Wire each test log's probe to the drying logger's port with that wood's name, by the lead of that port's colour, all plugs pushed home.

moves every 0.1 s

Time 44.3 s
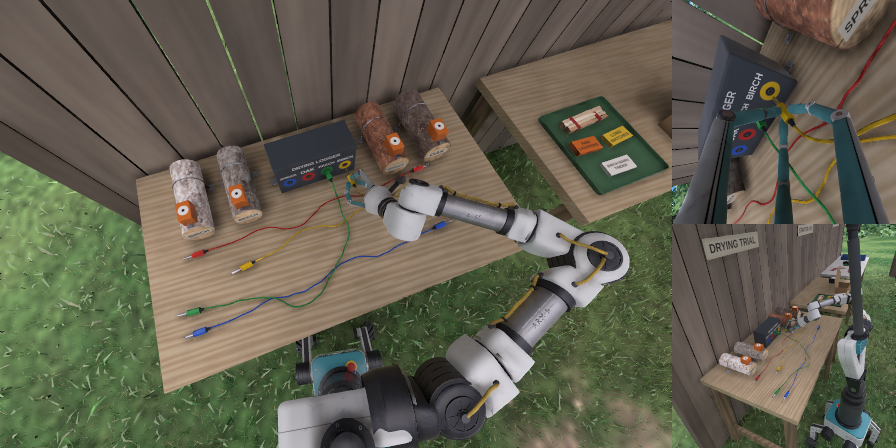C569 R511695362460558571520581446013t500490699i513506700m487506700e622635282

hold
hold
hold
hold
hold
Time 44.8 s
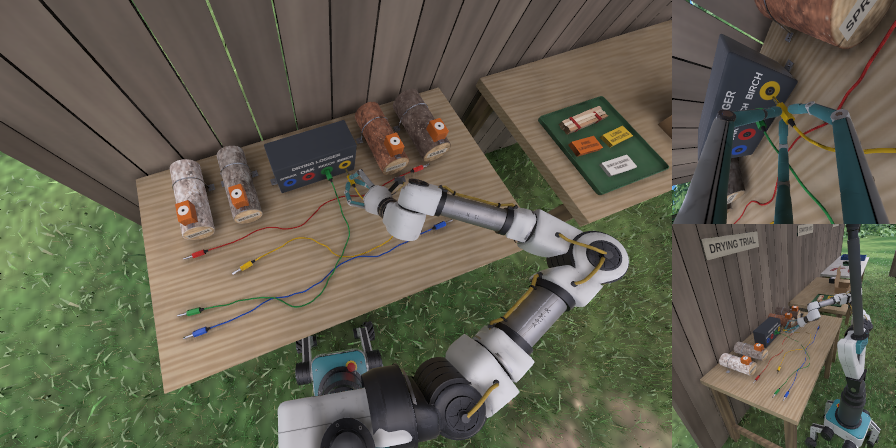C569 R511695362460557571520582446014t500490699i513506700m487506700e622635282

hold
R499498501501500500500i487497496m513496496
R498498504502501499500t500502499i486496495m514495495
R497498506i487497495m513495495
R496498507502502499500i487497496m512496496
R497498506
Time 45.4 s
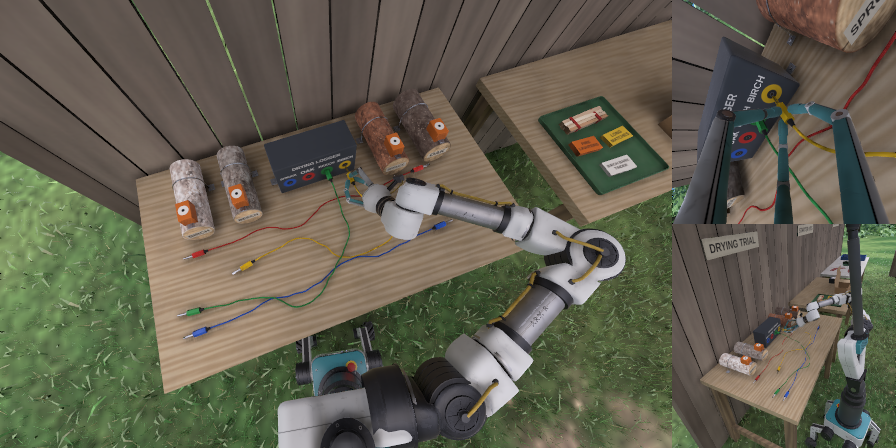C569 R510695364462557573521582447013t500490699i513506699m487506699e621635283

R497498505m513497496
R497498505
R496498506
R495498507
R495498508i486498496
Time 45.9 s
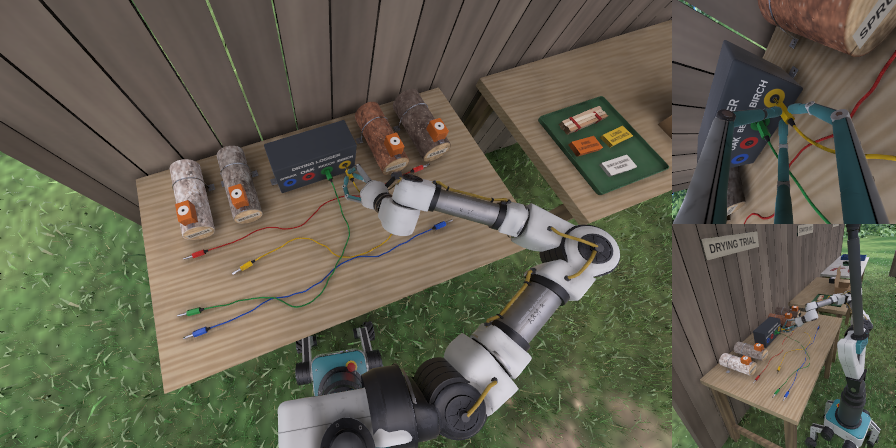C569 R509695367462556574520583447013t500490699i513506699m487506699e619635285

R496498507e497498503
R497497506e497497502
R497497505i487496496
Ri488495496m513495496
Ri488493496
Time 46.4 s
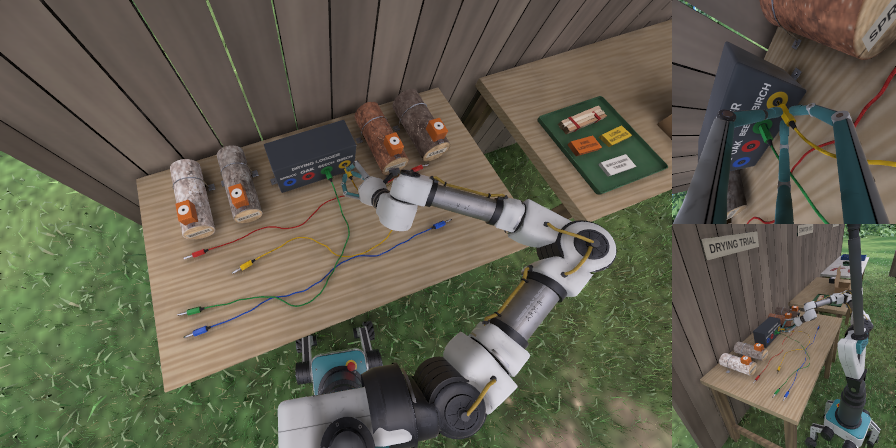C569 R508695370462556573520582447013t500491698i512509699m487508699e617634287

hold
hold
R498498502t500504499i482489492m519490492
R498498503t500505498i480488491m521488491
R498498504t500505499
R497498504i482489493m519490493
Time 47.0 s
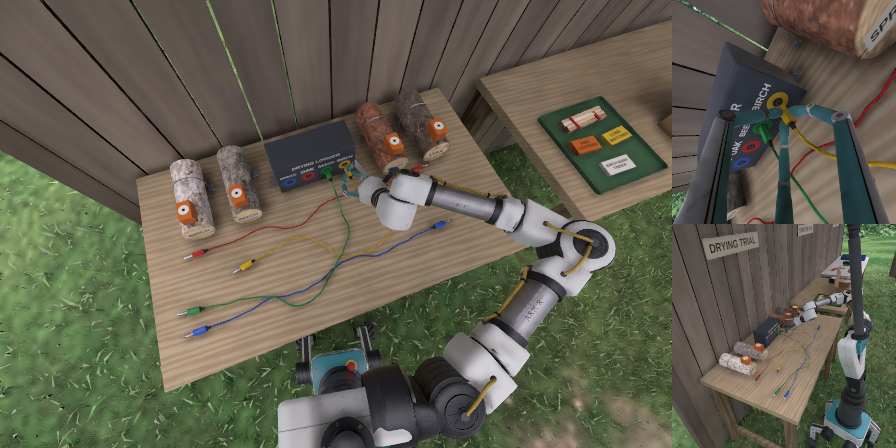C569 R508695370462556573520582447012t500492698i511508699m488508699e617634288

R497498504m519490492
Ri483488493
hold
hold
R499499500500500500500
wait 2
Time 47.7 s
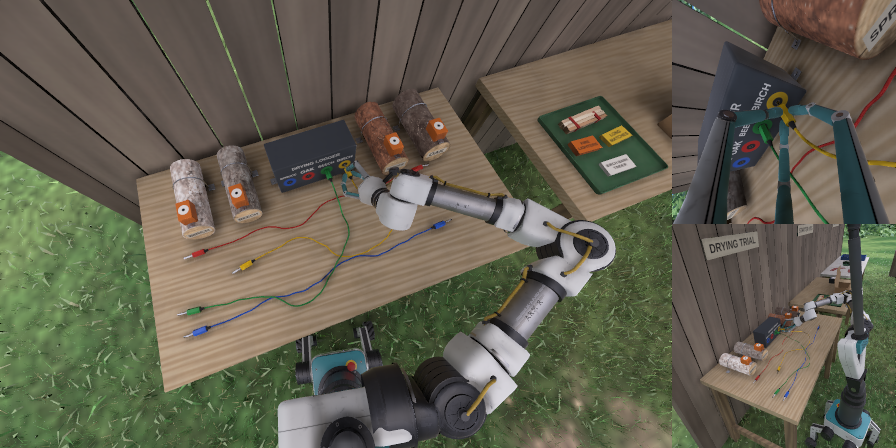C569 R508695370462557573520582447012t500492698i512508699m488508699e617634287

hold
R499499499
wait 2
Ri482489492m521490491
hold
R499499499m520490492
hold
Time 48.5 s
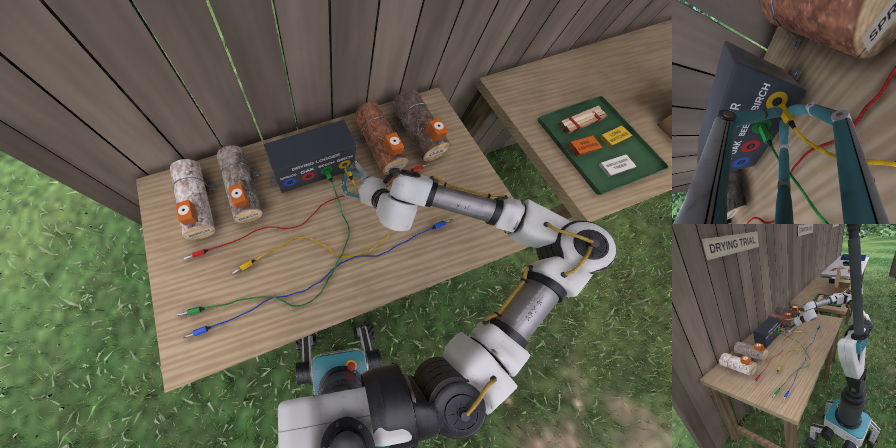C569 R508695370462556573520582447012t500491699i512507699m488507699e617634287

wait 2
Rt500503499i489493496m512494496
Rt500501500i498499500m502499500
Rt500499500i501500500m499500500
Rt500498500i501501500m499501500
Rt500497500i501500499m499501499
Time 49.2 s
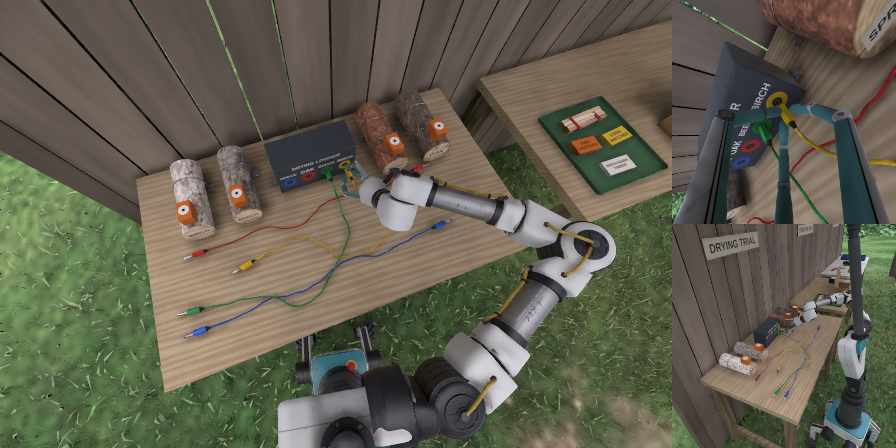C569 R508695370462556573520582447016t500489699i514508700m486508700e617634287

Rt500497500i502501499m498501499
Rt500493501i504502500m496502500
Ri504502500
Rt500495500m499501500
Rt500498500i500500501
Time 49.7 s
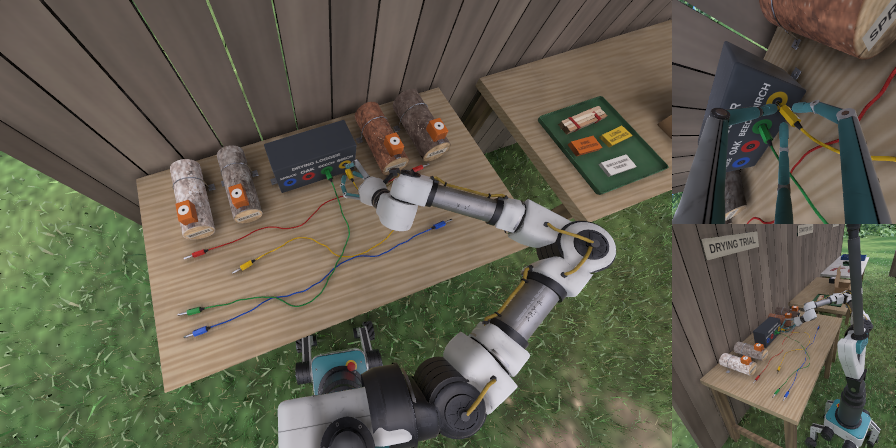C569 R508695370462556573520582447027t500481699i518511699m483510699e617634287

R499500498502501500500i499499500
R500502498506503502500
R500504496510504503500
R501505493512506504500
R501504492511505504500
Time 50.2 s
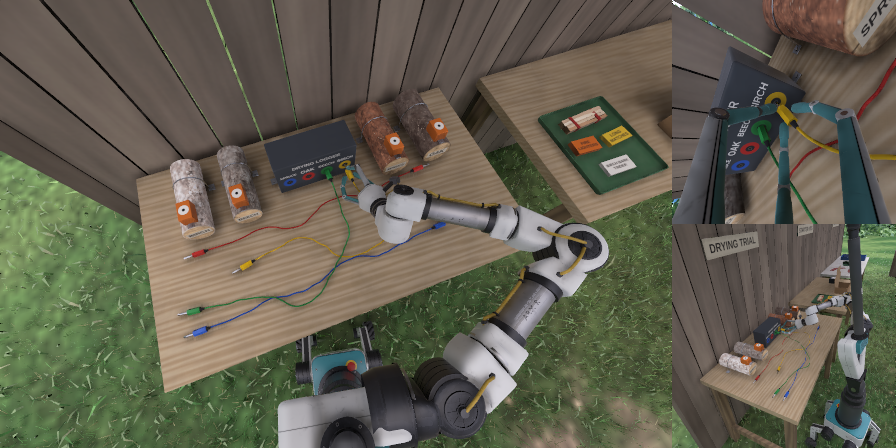C569 R509697369464547581515588456027t500481699i517510699m483510699e618638287

R500502493508504503500
hold
hold
R499498499
hold
R499499499501500497500
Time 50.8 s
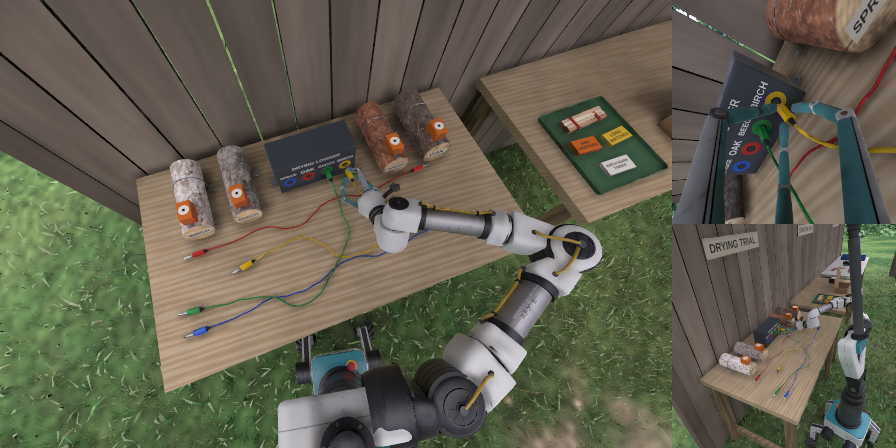C569 R509697368465542584512591460027t500481699i517510699m483510699e618642288

R499500498503500491500
R499501497505500486500e488492510
R499502496506500483500
R499501496505500484500
R499500497503500489500
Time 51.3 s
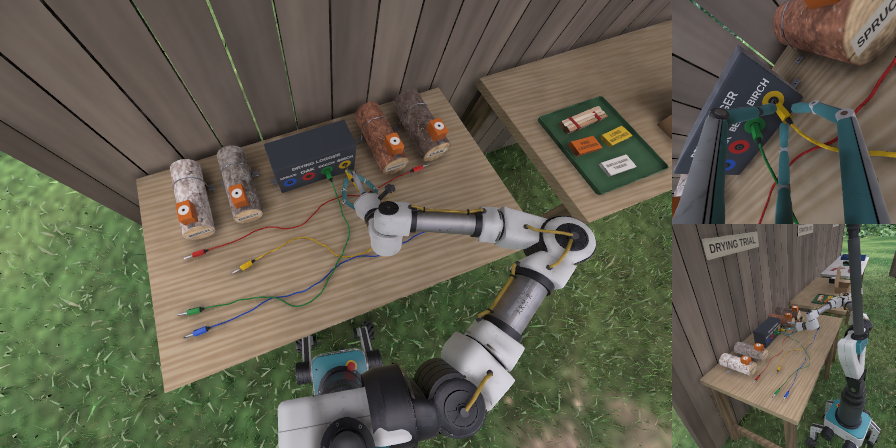C569 R510698367473542587529589466027t500481699i517510699m483510699e613639292

hold
hold
Rt500504500i497498500m503498500
Rt500505500i496498500
Rt500505500
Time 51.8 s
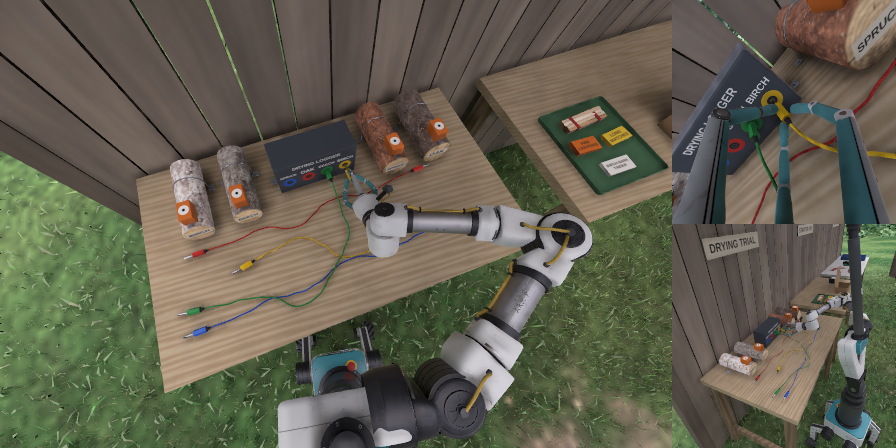C569 R510698367475542587533588467021t500484699i515508699m485509699e612638293

Rt500505500i496498500m503498500
Rt500499500i496498500
Rt500498500m503498500
Rt500506498i494497498m506497498
Rt500515495i485492493m515492494
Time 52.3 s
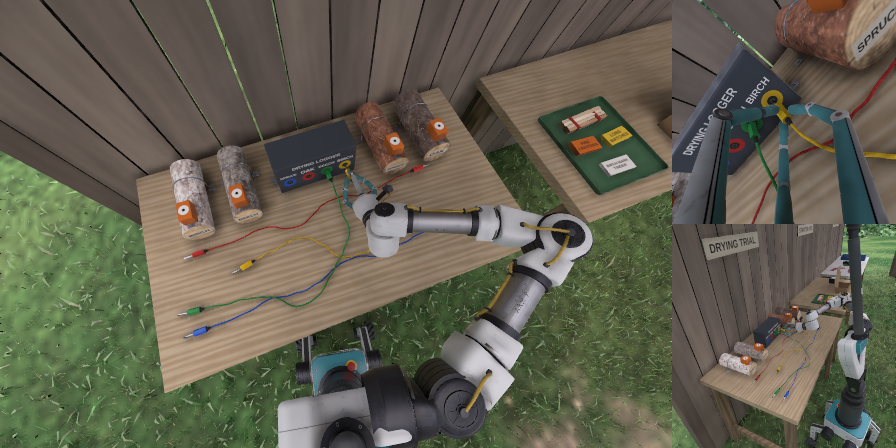C569 R510698367475542587533588467016t500486699i512507700m487507699e612638293

Rt500520492i477487489m523487489
Rt500518493i477487489m524487489
R499498499t500516494
R497496499t500515495i477489490
R496495500
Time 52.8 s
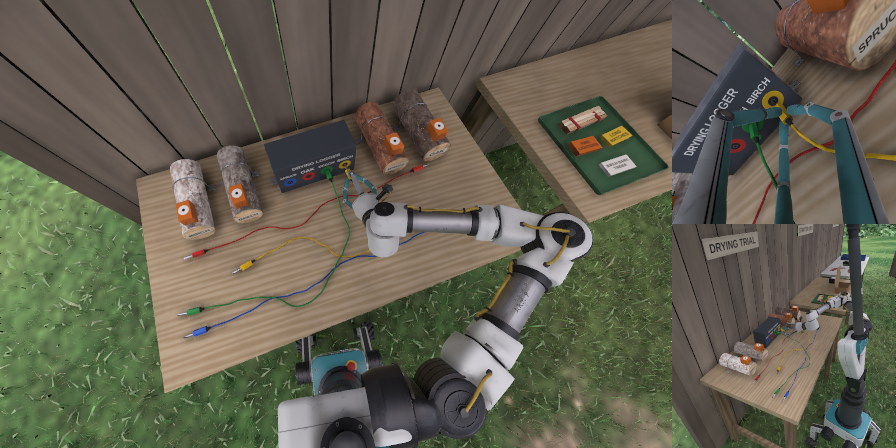C569 R510697367475542587533588467011t500490698i511506698m488507699e612638293

R495495503
R496496506
R495497508
R495497509
R496498507501500500500
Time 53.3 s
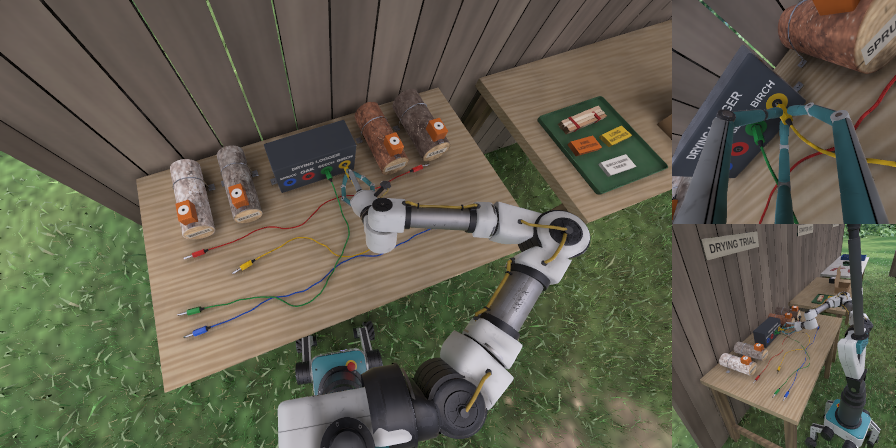C569 R508696370475542587533588466011t500492697i511506698m488508699e610637294

R497499504t500513495i476489489
hold
Ri476496491
hold
R498499503t500519492i466491485m535477481
R496499506t500533483i451482470m550468465
R495498509t500535482i448481467m553466462
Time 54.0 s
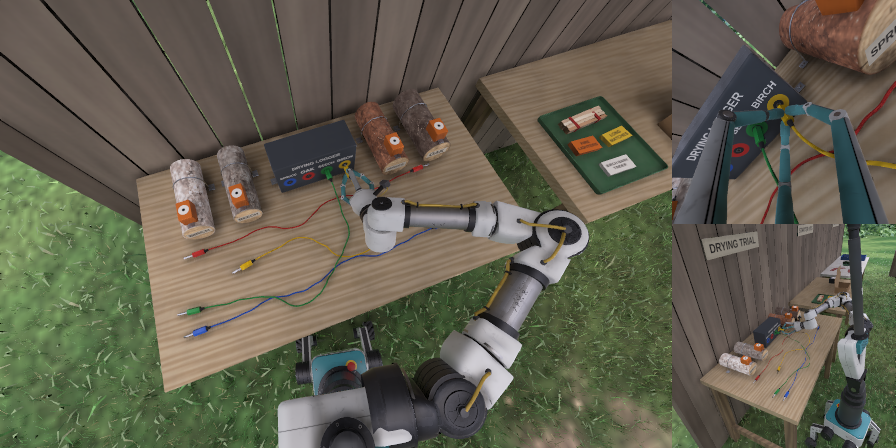C569 R508696371475542587533588467007t500495696i509503697m488509698e610638295

R494498512t500533483i447480467e496498503
R493498514t500531484i446480466e494498504
R492499516t500533482i451472466m551468465e495499504
R492499516e495501504
R493500513
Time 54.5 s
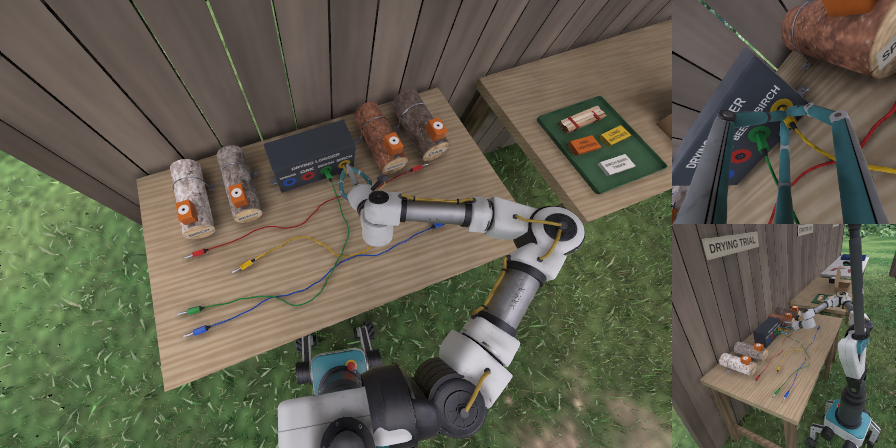C569 R506695375475542587533588467005t500498693i509505698m487509699e607637297

hold
R496500506501500501500
hold
hold
hold
R497501503t500529486i453473469m549469468
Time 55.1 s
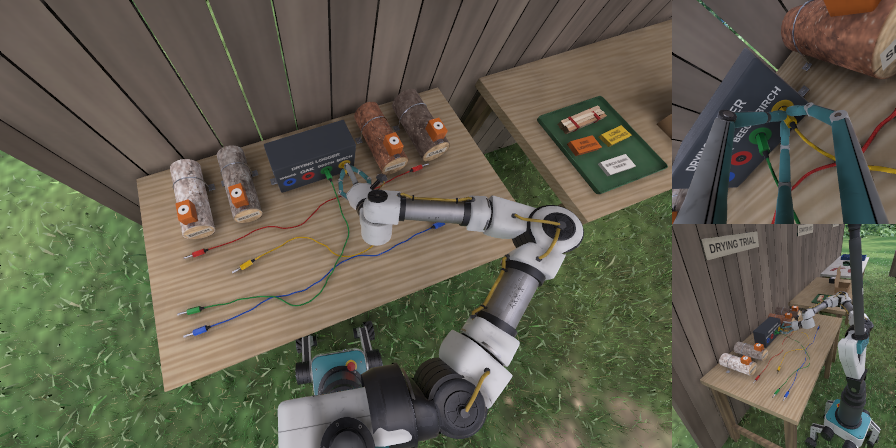C569 R506695375476542587532588466005t500499693i509505698m488509699e606637297

R498501499t500526488i457475473m546472472
R499502497t500524489i459477475m543473474
R500502495t500518493i469483484m532480484
Rt500507498i489495496m512493496
Rt500501499i500502500m500501500
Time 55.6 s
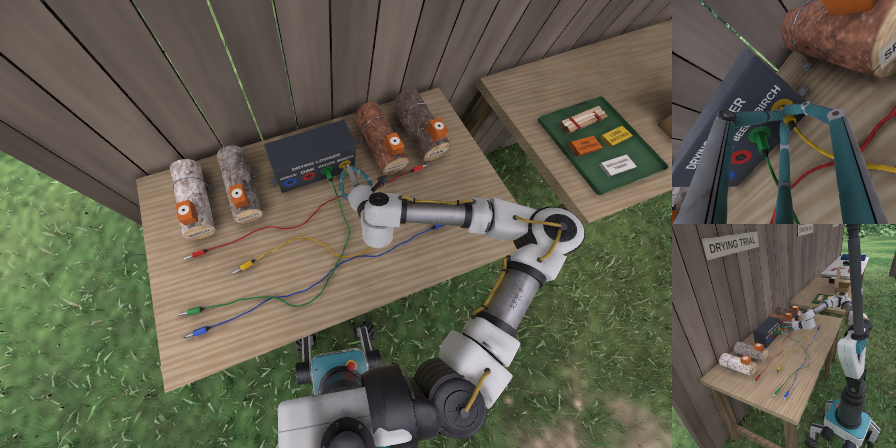C569 R507695373475541588532589467005t500497695i509499697m487508699e608637296

Rt500500499i502506501m499501500
Rt500499499i502506501m498501500
Rt500499499i502505500m498501499
Rt500499499m498502500
Ri501503500m499501500
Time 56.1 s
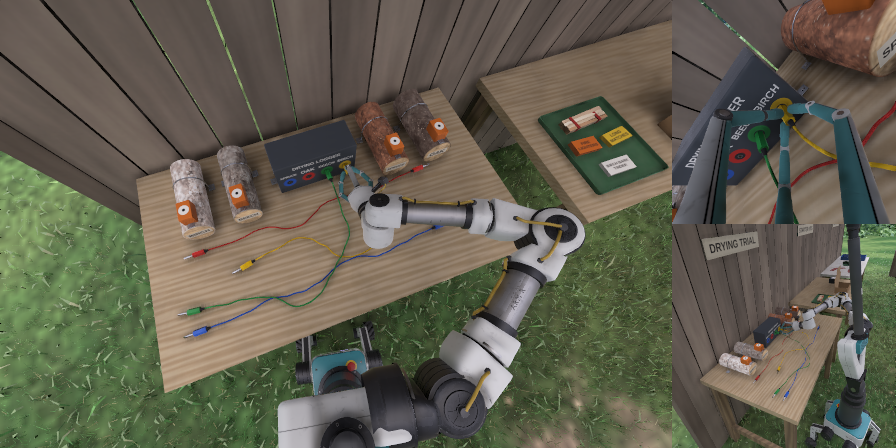C569 R507696373475541588532589467014t500493694i514506698m484510699e609637295

R499499498t500498500i502504500m499501500
R500495496t500491503i505506501m498500500
R501490492t500486505i506505501m497500500
R501482485500499499500i504502501
R499477477500497499500e510487489
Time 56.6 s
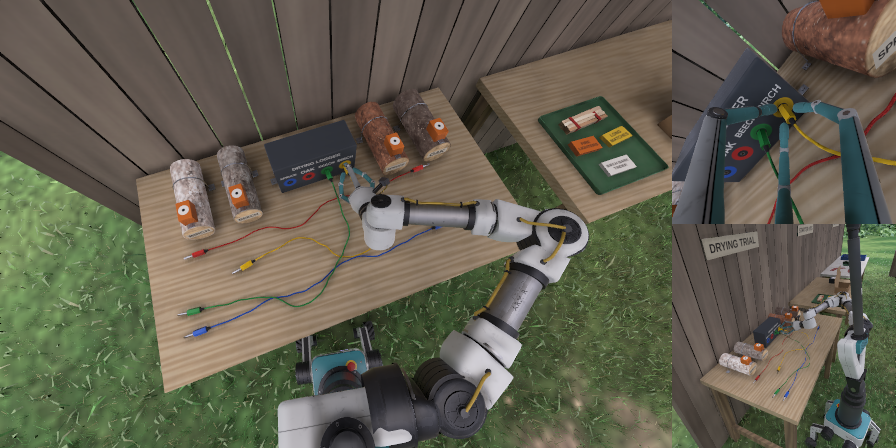C569 R507693370475542587532589467030t500479699i520512699m481511699e610636294

R489475469499492499500i500499500
R478476461497487499500
R465479455496482498500
R457482452495478497500e501482494
R452484450495476497500e496480497
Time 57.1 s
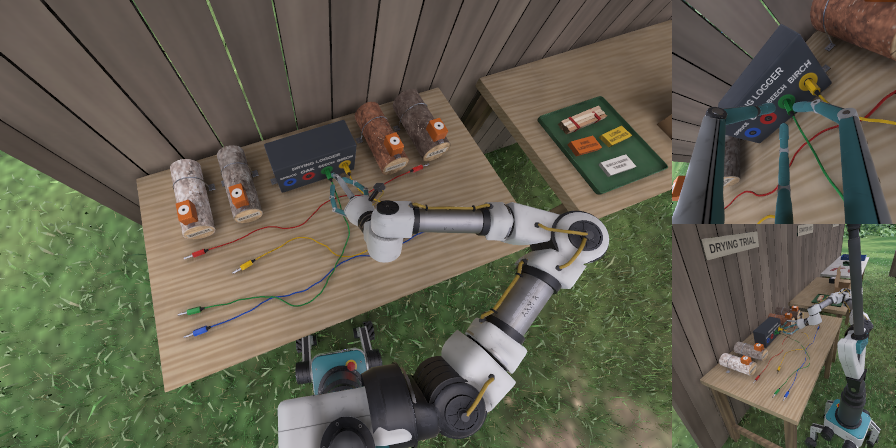C569 R496685354459546579541586471031t500478699i520511699m481511699e612629291

R450484450495475497500e493480499
R450487449495476497500e491484504
R449489450495476498500e485486506
R449492449495477498500e481485510
R449493449496478498500e476486513
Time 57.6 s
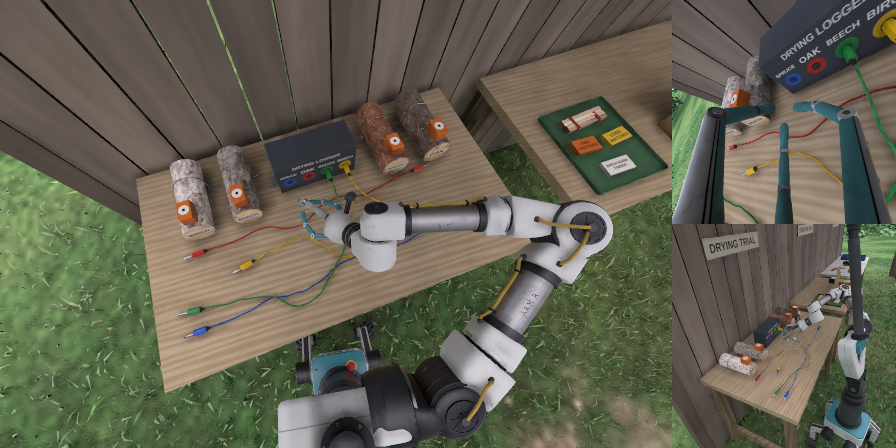C569 R473680330437553556553583482031t500478699i520511699m481511699e605620293

R449495448496478498500e471486514
R449497449496478498500e467488515
R449498449495479498500e464488515
R450498447495479498500e462490515
R452498444496480498500e460492515
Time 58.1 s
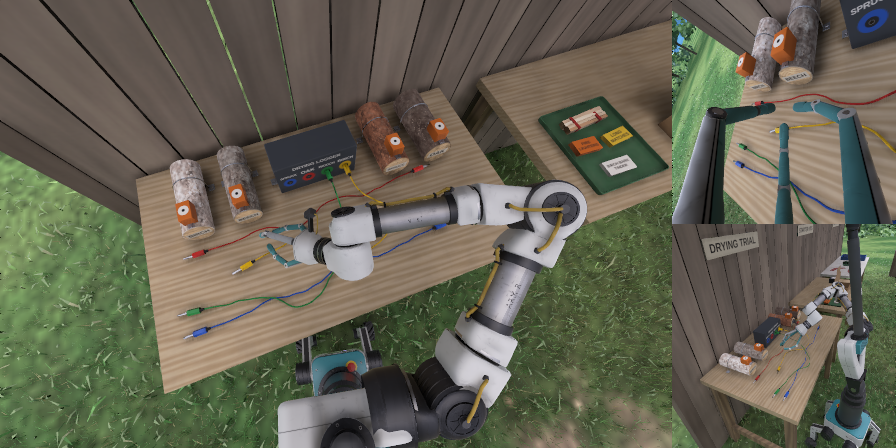C569 R450678305425559530560580495031t500478699i520511699m481511699e588613300

R455498442496480498500e458493513
R457498440496481498500e457496513
R458499439496481498500e454498512
R458498438496481498500e452501513
R460500439496481498500e451506511
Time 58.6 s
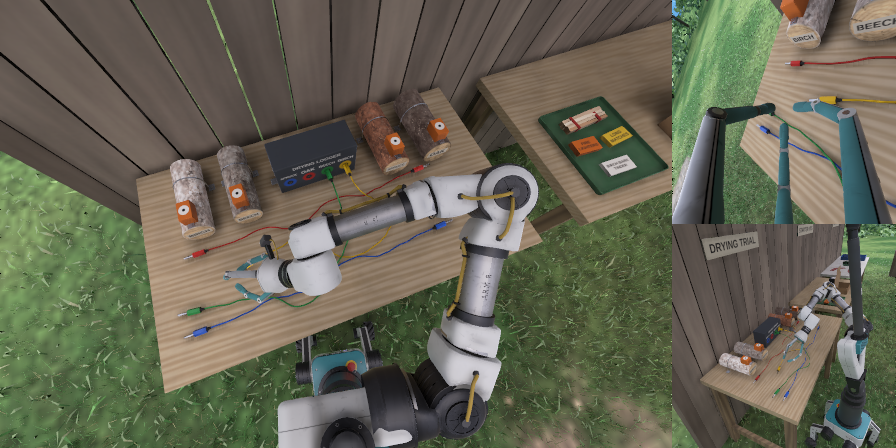C569 R431678278422563504563577508031t500478699i520511699m481511699e567609306

R464504445496482499500e456512511
R470512453496483499500e461521512
R479522464497485499500e471531514
R487531475497487499500e480540515
R494536484498489499500
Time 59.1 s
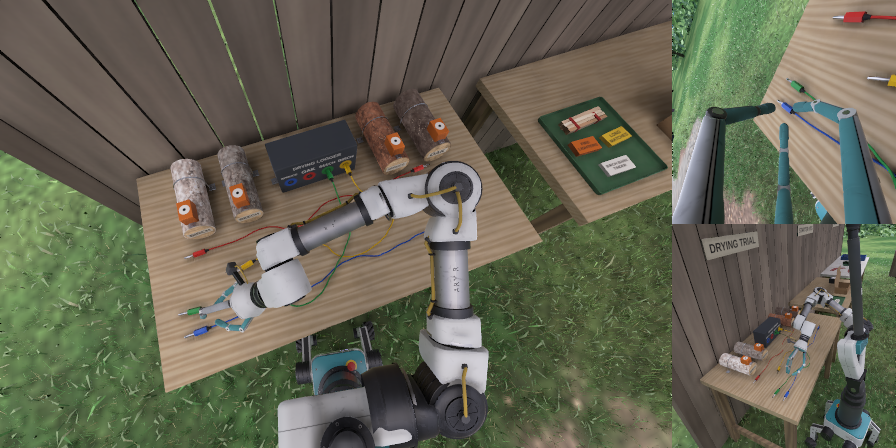C569 R420685258426564482561576520031t500478699i520511699m481511699e550617311

R498536488498491499500
R499529492499493500500
R499521494499495500500
hold
hold
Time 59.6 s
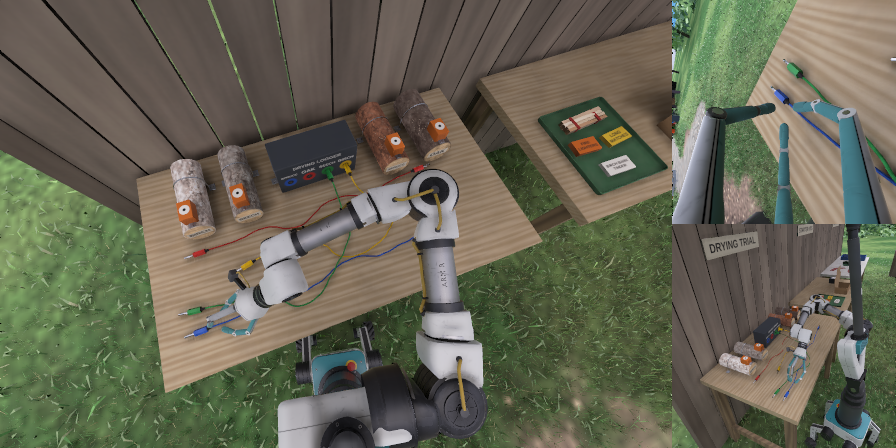C569 R420697253429564472560577524031t500478699i520511699m481511699e547631314

R499500498
hold
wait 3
R500500499
hold
hold
